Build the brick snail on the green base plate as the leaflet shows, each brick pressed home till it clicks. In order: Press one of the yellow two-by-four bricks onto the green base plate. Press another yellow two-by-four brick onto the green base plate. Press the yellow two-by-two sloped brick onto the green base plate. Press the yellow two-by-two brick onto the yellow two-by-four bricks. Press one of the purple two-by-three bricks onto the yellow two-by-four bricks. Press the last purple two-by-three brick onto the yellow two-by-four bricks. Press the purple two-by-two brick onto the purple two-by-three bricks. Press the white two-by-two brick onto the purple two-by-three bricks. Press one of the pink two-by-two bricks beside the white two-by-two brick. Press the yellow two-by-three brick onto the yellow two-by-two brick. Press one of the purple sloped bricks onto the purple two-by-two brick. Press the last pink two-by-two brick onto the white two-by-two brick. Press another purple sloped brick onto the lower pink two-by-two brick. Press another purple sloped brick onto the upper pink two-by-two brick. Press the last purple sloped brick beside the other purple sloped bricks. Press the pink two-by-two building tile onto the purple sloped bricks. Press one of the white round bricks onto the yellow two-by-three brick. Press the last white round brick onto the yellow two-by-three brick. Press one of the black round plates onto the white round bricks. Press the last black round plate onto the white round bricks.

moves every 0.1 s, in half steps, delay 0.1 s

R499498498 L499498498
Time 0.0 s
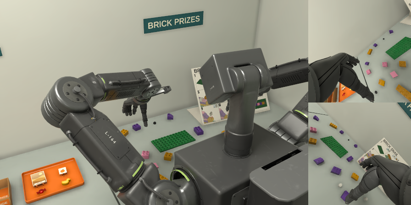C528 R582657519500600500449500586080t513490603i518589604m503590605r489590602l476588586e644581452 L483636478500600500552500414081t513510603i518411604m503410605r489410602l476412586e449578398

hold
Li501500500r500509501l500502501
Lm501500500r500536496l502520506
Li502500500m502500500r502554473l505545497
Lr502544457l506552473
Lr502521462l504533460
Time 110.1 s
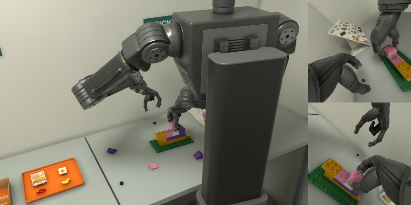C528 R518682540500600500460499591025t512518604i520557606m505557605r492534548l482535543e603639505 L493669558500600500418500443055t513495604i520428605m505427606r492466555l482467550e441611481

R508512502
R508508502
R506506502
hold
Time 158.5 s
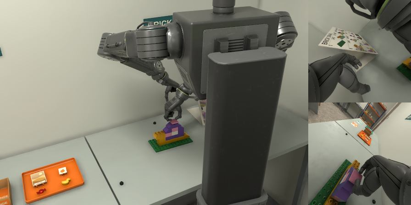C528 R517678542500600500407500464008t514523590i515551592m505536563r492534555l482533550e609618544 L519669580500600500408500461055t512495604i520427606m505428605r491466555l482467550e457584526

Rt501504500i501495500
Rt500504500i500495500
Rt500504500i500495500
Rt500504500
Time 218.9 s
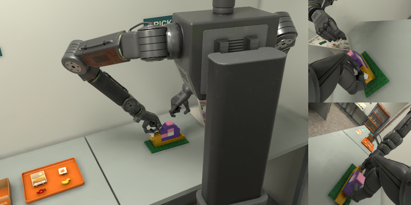C528 R524669535500600500411500455027t513512590i513567591m505537562r492534555l482533549e617616544 L493685529503600502409504459005t515474590i516450591m506462553r491465547l482465543e432584497

hold
hold
Lt500496499r500499499
hold
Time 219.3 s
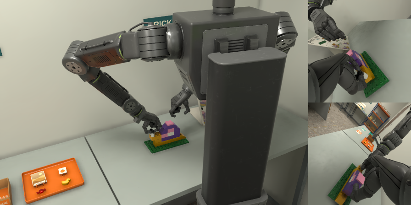C528 R524669535500600500411500455027t513512590i513567591m505537562r492534555l482533549e617616544 L493686529503600503409504459005t515474590i516450591m506462553r491465547l482465543e432584497

hold
Lt500498499i500503499
Lt501500500i500501500r500501500
Lt500501500i500499500
Lt500502500i500498500
Lt500503500i500498500
Lt500503501i500497500
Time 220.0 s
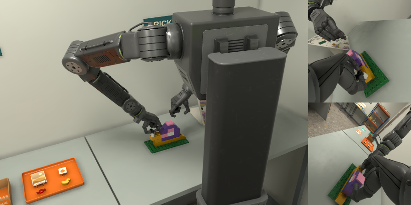C528 R524669535500600500411500455027t513512590i513567591m505537562r492534555l482533549e617616544 L493686529503600502409504459007t515475590i516449591m506462553r491465547l482465543e432584497

Lt500504500i500497500
L501498498t499501500i499496500m500501504r500502502l500502502
Lm500500505r500501505l500501502
Li499497500m500500505r500501504l500502504
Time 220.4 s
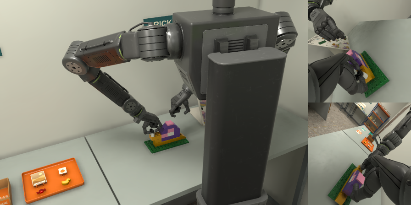C528 R524669535500600500411500455027t513512590i513567591m505537562r492534555l482533549e617616544 L493686529503600503409504459013t515479590i515445591m506462554r491465547l482465543e432584497

L502498499m500500505
Lr500499503l500500501
L502492499499500502500m500501503r500499503l501500501
L502484499496500505500l501500501
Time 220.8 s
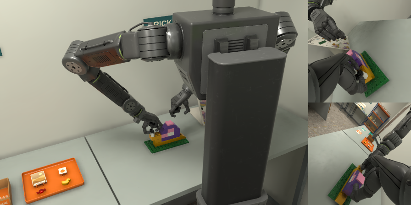C528 R524669535500600500411500455027t513512590i513567591m505537562r492534555l482533549e617616544 L493686529503600503409504459013t514478590i514443591m506463560r492466552l481467547e432584497

L502476499494500507500r500500502
L502474499l500500501
L503480497l500500501
L503488497r500501501l500500501
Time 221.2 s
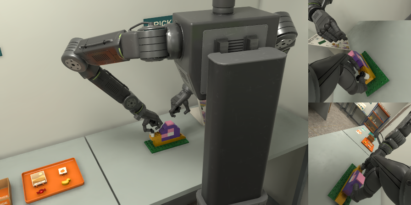C528 R524669535500600500411500455027t513512590i513567591m505537562r492534555l482533549e617616544 L493683529500600500409500459013t514478590i514442591m506464562r492466555l482467548e432581498

Ll500500501
Ll500500501
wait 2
Lt501495500i501504500
hold
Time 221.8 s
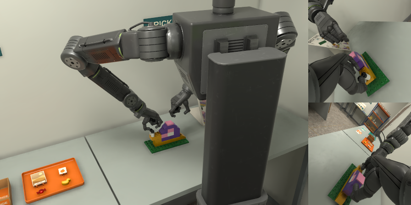C528 R524669535500600500411500455027t513512590i513567591m505537562r492534555l482533549e617616544 L493682529500600500409500459013t514478590i514442591m506464562r492466556l482467549e432580498

Li500504500
Li500504500
Li500504500
Lt500499500i501504500
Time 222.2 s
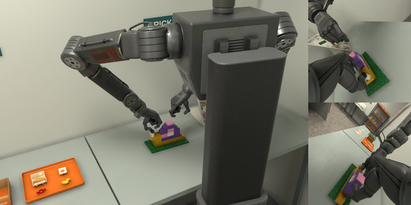C528 R524669535500600500411500455027t513512590i513567591m505537562r492534555l482533549e617616544 L493682529500600500409500459005t515473590i515448591m506464562r492466556l482467549e432580498

Lt500498500i501504500
Lt500497500i501504500
Lt500497500i500504500
Lt500497500i500504500
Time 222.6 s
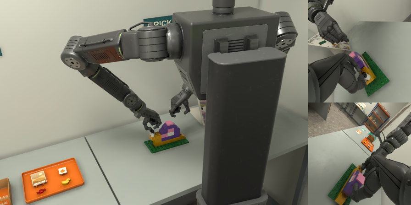C528 R524669535500600500411500455027t513512590i513567591m505537562r492534555l482533549e617616544 L493682529500600500409500459001t515472590i516452591m506464562r492466556l482467549e432580498

Lt500497500i500504500
Lt499496500
Lt500496500i500502500
Lt500496500
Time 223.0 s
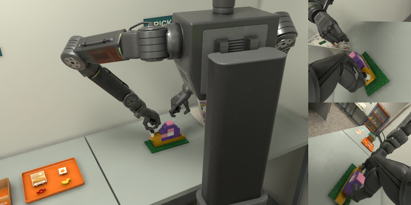C528 R524669535500600500411500455027t513512590i513567591m505537562r492534555l482533549e617616544 L493682529500600500409500459000t515468590i516456591m506464562r492466556l482467549e432580498

L502500499t501500500
Lt501498498i501503498m500500499r500500499
Li501504498m500500498r500500498l501500498
L501500498t500496498i501504498m500500498r500500497
L501502498t500498499i500503499m500500498
L501506498m500500498r500500498l500500498
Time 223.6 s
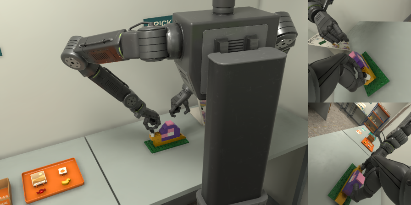C528 R524669535500600500411500455027t513512590i513567591m505537562r492534555l482533549e617616544 L493682529500600500409500459000t515466590i517458591m506464560r492467554l482467548e432580499

L502508499r500499498
L502510499m500500498
L502508499
L502508499t501496499i501503498
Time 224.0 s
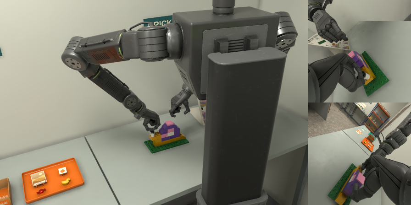C528 R524669535500600500411500455027t513512590i513567591m505537562r492534555l482533549e617616544 L493683529500600500409500459000t515467590i516458591m506464558r492466552l482467546e432581499

L502508499t501495498i501505497m500499498r500499498l500499499
Lm500500498l500499498
Lm500500497r500500498
Li501504498m500500498r500500498l500499498
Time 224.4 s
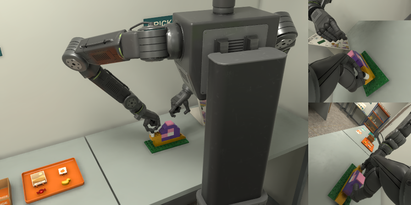C528 R524669535500600500411500455027t513512590i513567591m505537562r492534555l482533549e617616544 L493684529500600500409500459000t515467590i516458591m506463555r492465550l482466545e432582499

hold
Lm500499499r500499498
hold
L502500499t500502501i499497500m500500501r500500501l500500501
L502496499t497513502i497484502m499500505r500501503l501501503
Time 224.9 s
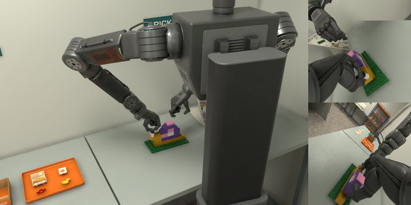C528 R524669535500600500411500455027t513512590i513567591m505537562r492534555l482533549e617616544 L493684530500600500409500459000t515467590i517458590m506462553r492464547l482465543e432582499

L502490499t498521502i497475501m499501508r500502507l501502506
L501478496t497522501i497477500l500501503
L501460496t499514500m500500504
L497442495t500506499m500500502r500500502l500500501
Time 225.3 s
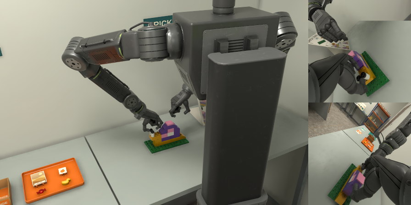C528 R524669536500600500411500455027t513512590i513567591m505537562r492534555l482533549e617616544 L493683530500600500409500459022t513484592i514436592m505463561r492466553l482467548e432581499

L492428493l500501502
L484420491498500499500e482430482
L481416488497500497500e477440460
L477414485500502487500e464468412
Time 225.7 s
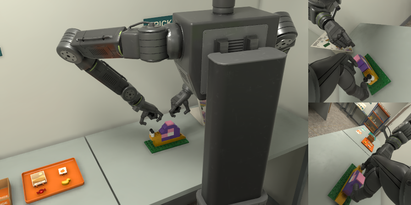C528 R524669535500600500411500455027t513512590i513567591m505537562r492534555l482533549e617616544 L492672529500600500409500459030t513490591i513431591m505463562r492466555l482467549e429572496

L479410481506502479500e460498369
L480408482513504470500e464522341
L479412481518502468500e477526345
L481432486516502474500
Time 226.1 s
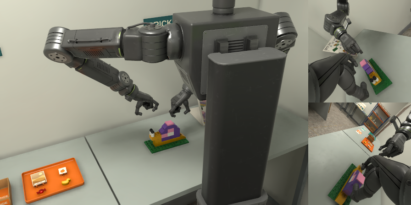C528 R524669535500600500411500455027t513512590i513567591m505537562r492534555l482533549e617616544 L488656527511599503409511460030t513490591i513431591m505463562r492466555l482468550e422570471

L485454494511500483500
L494476498
R502500501 L499488502501500496500
hold
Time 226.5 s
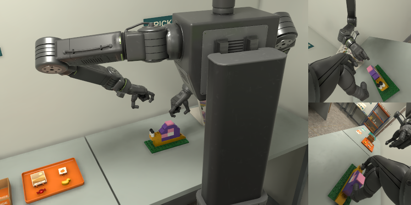C528 R524669535500600500411500455027t513512590i513567591m505537562r492534555l482533549e617616544 L485649526520597510411523461030t513490591i513431591m505463562r492466555l482468550e422571463

hold
hold
hold
hold
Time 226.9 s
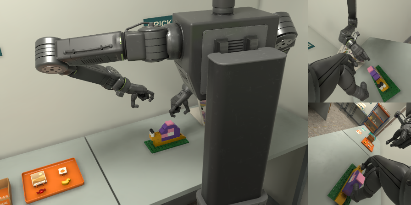C528 R524669535500600500411500455027t513512590i513567591m505537562r492534555l482533549e617616544 L485648526521597509411523461030t513490591i513431591m505463562r492466555l482468550e422571463

R502480499t500498500i500502500 L502500499
R502458499499500502500
R504434501494500513500
R506422502489498522500
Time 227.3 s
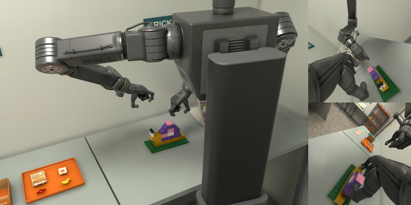C528 R524666535500600500411500455029t513510591i513568591m505537562r492534555l482533549e618616544 L485648526521597509411523461030t513490591i513431591m505463562r492466555l482468550e422571463

R506418502485498529500
R506424502485500529500e539480501
R504442499489500524500
R504462499491500516500
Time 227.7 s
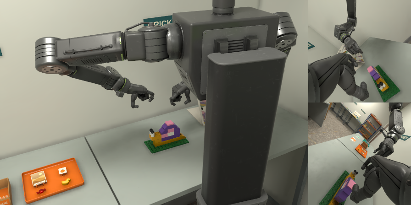C528 R524653536487599493412485455030t513510591i513569591m505537562r492534555l482533549e623612545 L485648526521597509411523461030t513490591i513431591m505463562r492466555l482468550e422571463

R502480499495500509500
hold
hold
hold
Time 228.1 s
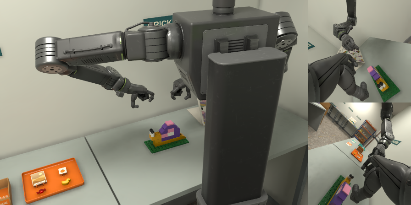C528 R524649536480597489413477456030t513510591i513569591m505537562r492534555l482533549e626611545 L485648526521597509411523461030t513490591i513431591m505463562r492466555l482468550e422570463

hold
hold
hold
hold
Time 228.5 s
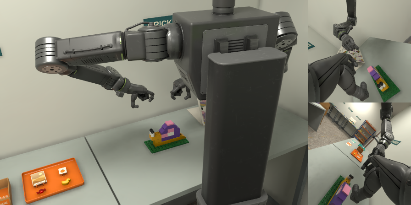C528 R524648536479597489413477456030t513510591i513569591m505537562r492534555l482533549e626611545 L485648526521597509411523461030t513490591i513431591m505463562r492466555l482468550e422570463

hold
hold
hold
hold
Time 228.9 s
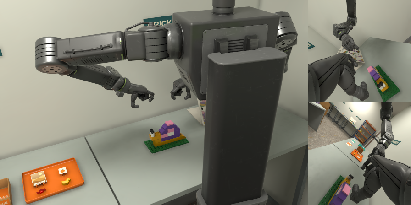C528 R524649536479597489413477456030t513510591i513569591m505537562r492534555l482533549e626611545 L485648526521597509411523461030t513490591i513431591m505463562r492466555l482468550e422570463

done
